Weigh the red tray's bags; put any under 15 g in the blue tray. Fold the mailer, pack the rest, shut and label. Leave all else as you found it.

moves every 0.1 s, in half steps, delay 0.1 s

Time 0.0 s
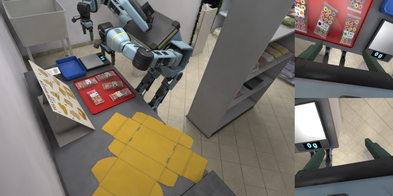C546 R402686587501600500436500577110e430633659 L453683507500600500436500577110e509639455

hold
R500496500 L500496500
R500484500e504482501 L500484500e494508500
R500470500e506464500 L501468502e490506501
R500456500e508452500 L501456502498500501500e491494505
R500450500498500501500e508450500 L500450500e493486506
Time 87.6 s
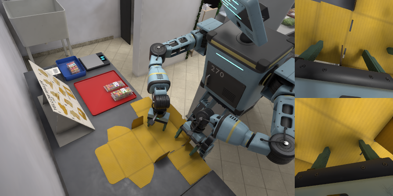C546 R535719403500600500404500528079e530644477 L567716372470593480444500583108e644650337

L459520472e482500509
L472526481
R501520502500496500492 L487534491
R501506502500500500500 L497534497
R497484503500504500481
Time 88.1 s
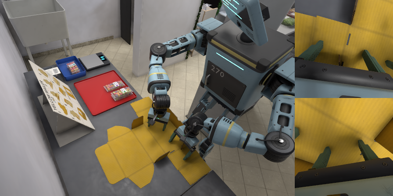C546 R536719403500600499404500528071e530644477 L562719368471594480444500583107e641650339

R488452503496510501500 L499534496
R487422499494514502483
R485414498494518502500e487450520
R480416495493520504484e488448518
R454436490489526507500
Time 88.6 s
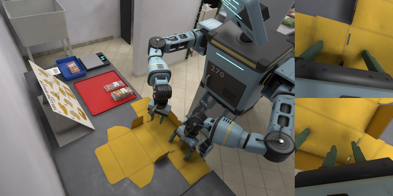C546 R533700403497600494409499542028e526633482 L562719368471594480444500583107e641650339

R418462481486534510487
R391480474485542512500
R386492471483542515493
R391498472483540515500e506500486
R393498473485538514495e509500481
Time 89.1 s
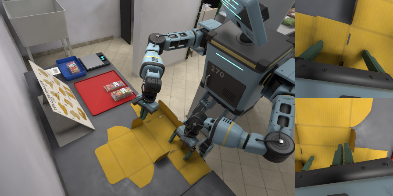C546 R508694397482597484430498571005e526632482 L562719368471594480444500583107e641650339

R411498477487532512500e509502479
R436504484490522509500
R459502488493512506500
hold
hold
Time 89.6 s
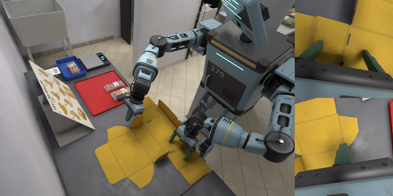C546 R493693394472594480443500582000e528633478 L562719368471594480444500583107e641650339

hold
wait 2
R495504497
R493506496
hold
R495506495
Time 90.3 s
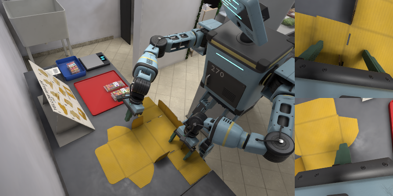C546 R493693394472594480443500582000e528633478 L562719368471594480444500583107e641650339

hold
hold
hold
R500536500
R504568501
R505578503502502499500
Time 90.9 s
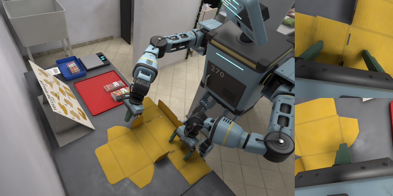C546 R493698394472594480443500582000e528637478 L562719368471594480444500583107e641650339

R505562503
R515528510499500502500e491502519
R526494518495500505500
R531472521494500508500
R531470521492500510500
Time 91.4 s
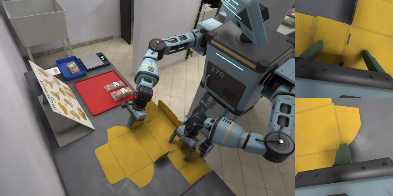C546 R498705397469593479444500583000e526637484 L562719368471594480444500583107e641650339

R532472520494500510500
R537478523497500505500
R542482524
R545488527501500498500e494482524
R545496529503500495500
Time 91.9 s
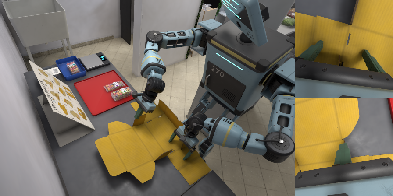C546 R507697403462589474444500583000e522631493 L562719369470594481445500583107e641650339

R548504531506500492500
R548514531508500490500
R548522531508500490500
R543532530508500490500 L498526494
R538540525508500490500e498510507 L496518495
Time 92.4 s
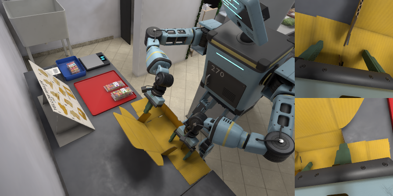C546 R520696412465591476444500583000e522631498 L562719369470594481445500583107e641650339

R521542515
R504538505 L496518495498500501460
R494534500 L496518495498500501460
L497518497500500500460
L498518494500498500460
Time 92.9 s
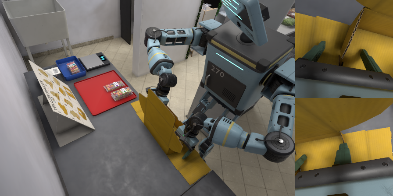C546 R525700415468592478444500583000e521631499 L561719369470593481445500583089e641650339

L499518496498498501460
L497518497499500502460
R491520496 L499518496498500501460
L499518498500500500468
hold
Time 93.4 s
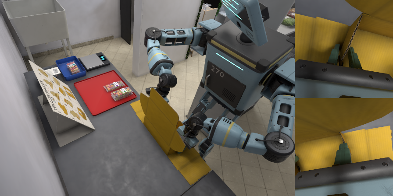C546 R525700415468592479444500583000e521632499 L561718368471594480444500583011e640650339

hold
R493516498
R493502498
R499486504501500498500
R521478530504500493500
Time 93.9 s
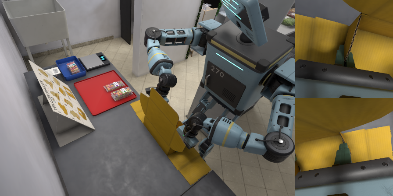C546 R525699416469593479444500583000e521631499 L561718368471594481444499583003e641650339

R549482557507500488500
R564490574510500485500e496486545
R569494579510500485500e498486544
R566496575510500485500e498492544
R561498570510500485500e498498540
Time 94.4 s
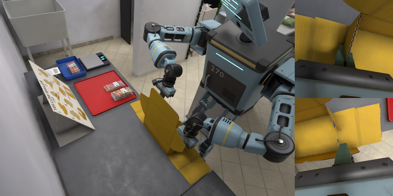C546 R541695434480597486444500583000e520628511 L561718368470594481445499583003e641650339

R546500556509500487500e500498529
R532500535506500492500
R515502517505500495500
hold
hold
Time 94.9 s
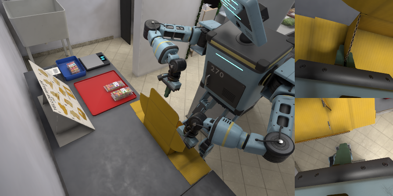C546 R548694443487599491444500583000e520627516 L561718368470594481445499583002e641650339

R499502498
hold
hold
R499500498
R502500499
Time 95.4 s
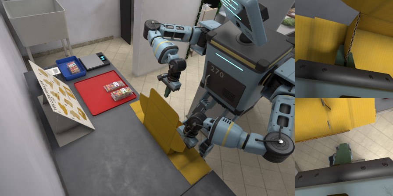C546 R548694443487599491444500583000e520627516 L561718368470594481444499583002e641650339

hold
hold
hold
R499520496497500505500 L503520495
R501542496492500510500 L503522495
R503562495490500515500
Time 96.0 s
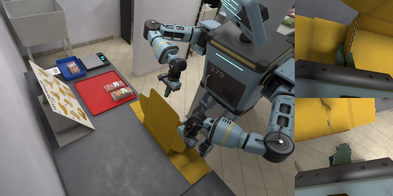C546 R549697443484598490444500583000e520630515 L561718368470594481444499583002e641650339

R500570494488502518500 L503522495498500501500
R500574494488502518500
R496564493488500516500e504540491
R476542488489498507500
R455516481493496496500
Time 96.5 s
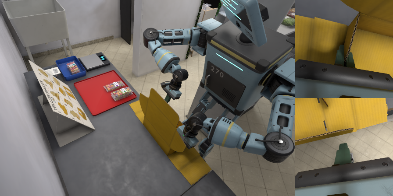C546 R548714442471593479444501583000e520640513 L561718368470594481444500583002e641650339

R450504468492494488500
R457500456489494482500
R473500445492496477500
R488500439499496475500e499492467
R504500439506498478500e499490442
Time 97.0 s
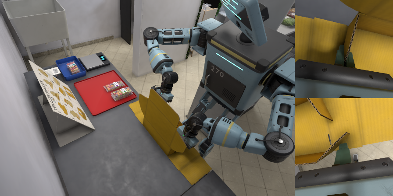C546 R539715432486595472442515580000e520639514 L561718368471594480444500583002e641650339

R518500443513500480500
R535502453520500482500
R547498458521500486500
R549500474519502493500
R541502489514502498500
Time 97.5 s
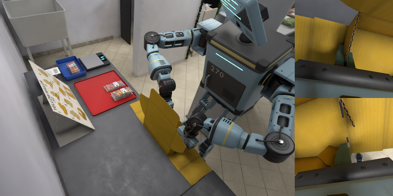C546 R546715419502599487444512582000e522639496 L561718368470593481445499583002e641650338

R501502504501500502500
R462502514486498504500
R445502536478498512500
R450502551476498519500e490494594
R469496569484500519500e494488591
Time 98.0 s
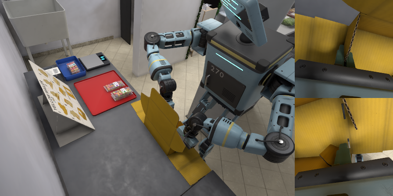C546 R542715424496598479443515581000e521639508 L561718368470593481445500584002e641650339

R489490580495502514500e499486579
R501490595507504511500e502486574
R506484598512504507500e506482569
R508488581514502505500
R505492555511502501500
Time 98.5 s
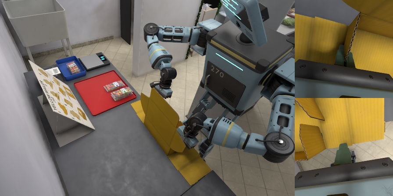C546 R540712447485597480443508582000e521635527 L561719368470593481445500583002e641650339

R501498527506502500500
hold
hold
hold
R502516514497504505500 L501526498
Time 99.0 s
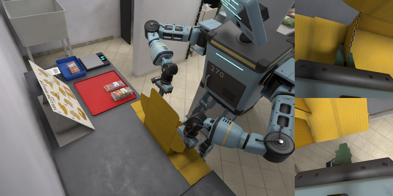C546 R540711452484597483444505582000e521634530 L561719368470593481445500583002e641650339

R502532529494506510500 L501528498
R493546519485506523500
R479550498477506537500
R473554485478504535500e504550493
R470556475485500521500
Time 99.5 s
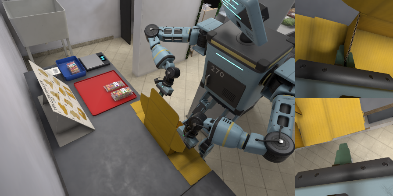C546 R538722455463588471447505584000e523645533 L561719368470593481445500583002e641650339

R465558472492500510500
R466558474497500503500
R477518477487500491500
R493466483472500481510e508478554
R504440484461500478507e514468575
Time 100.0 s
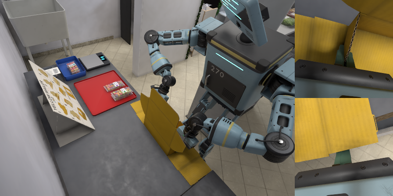C546 R532729449464585460447517583000e524648534 L561719368470593481445499583002e641650339

R507440481458498476516
R507442479458498474500
R507436479455498473528
R502428479460498474500
R497424474466496476525
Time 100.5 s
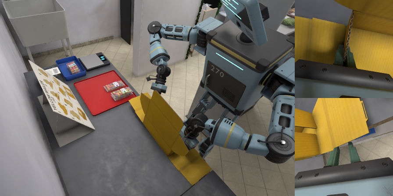C546 R533713446483571431457558569031e531643553 L560718368468593484445495583008e643650338

R484432465478492479500 L506532498
R478440450487488483516e480450472
R472452435496488486500
R472464421503488489508
R471476417506488490500e461440403
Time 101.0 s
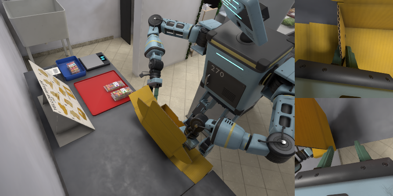C546 R527699434500565424462570560064e526630545 L560718368467593482444496583008e642650338

R470484419506490492500e471462408
R488496427505494495500e479498425
R512504430e486522440
R525520439e490532447
R527532447502500499495
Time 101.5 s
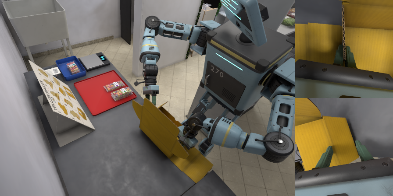C546 R525698417505567426462570560062e521628527 L560718367470593479442500582006e641650339

R531544454514498506500
R530546459529496515495
R510534475537500523500
R499530496540502524496
R498532501540502524500
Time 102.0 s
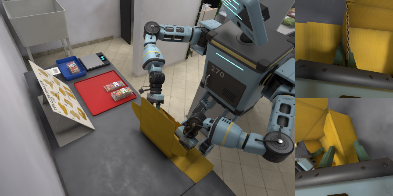C546 R530704410496581442453550573051e520629512 L561719367471594480443500582007e640650339

R499542502542502524494e507478419
R499550504544500523500e511480412
R494528502540500524494e517478417
R495526505537500521500e519486424
R495522505532500518500e519490433
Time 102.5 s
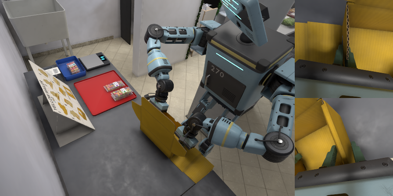C546 R530712411477593472446511584040e523624491 L561719368471594480443500582007e640650339

R495518504522502513500
R496508501510502506484
R495500504
R492496508500500500490
R489498511502500501490
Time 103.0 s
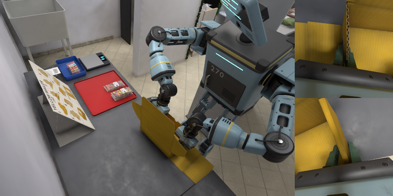C546 R529714412472594480446501584025e525623487 L561719368470593480443500582007e641650339

R485496514502502501490
R487496512504504501490
R488498508502502501483
hold
R488500503502504501500
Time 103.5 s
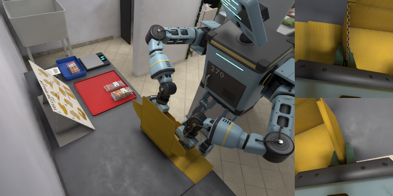C546 R529713414472594480444501583012e524623489 L560719368470593481443499582006e641650339

hold
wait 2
R489514505502504501506
R489528505
R489536505
R488542503505506503506
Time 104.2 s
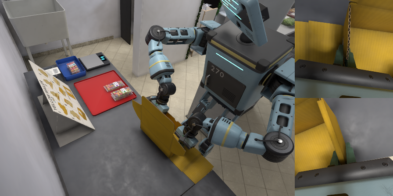C546 R528715414472594479444502583013e524624489 L561719368471593480443500582006e640650339

R489538505504504501506
R491530505502504501506
hold
hold
R491516505503502503490 L504518501
R488506508e501494498 L503508503
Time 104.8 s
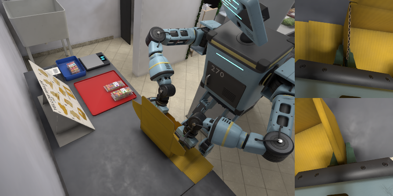C546 R528716414473594480445502584013e524626488 L561719368471593480443500582006e640650339

R479504522e497490513 L497506511
R468504536 L491504521
R472512528 L487504526
R483522515 L489504520
R491522506 L495504512
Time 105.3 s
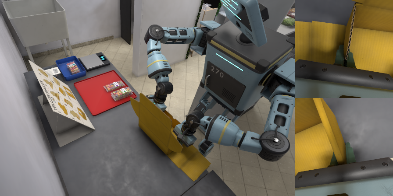C546 R525716418473594479444502583012e523624493 L559718371472594479443501582004e637650341

L496504509
hold
hold
hold
L498500501500500500500
hold
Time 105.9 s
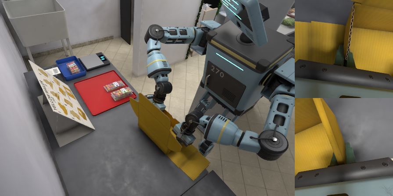C546 R525716418473594480444502583012e523624493 L558719371473594479443501582004e636650341

hold
hold
L498502501500500500500
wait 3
R493526504 L498502501500502500530
R493530504 L499498502
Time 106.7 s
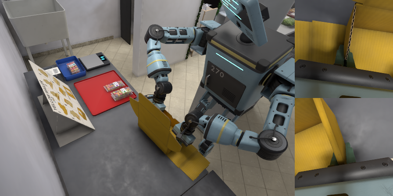C546 R525716418473594480444502583012e523624493 L558718371473594479442502581011e636650341

L502482508501502504500
L505462511503498503500
L511442511502494501500
L518426512501490498500
L520418511503488495500e500456492
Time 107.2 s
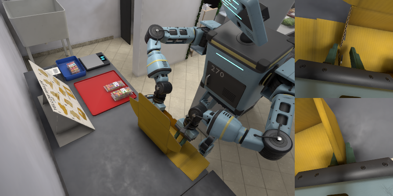C546 R525716419473594480444502583012e523625493 L561706374472594479439500579033e638646339

L527424509505488495484e507456488
L566452501507494496500
L606486492511498495471
L624508485513500494500
L622526483511502495500
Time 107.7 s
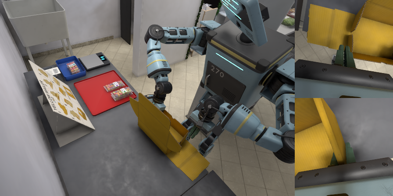C546 R525716419473594480445502583012e523625493 L582696374476596485435496576000e653641332

L597562482507500496500e601520481
L564598476502498499500e575534494
L532608473489498511500e552546502
L509602471478498525500e535554507
L484586471475498530500
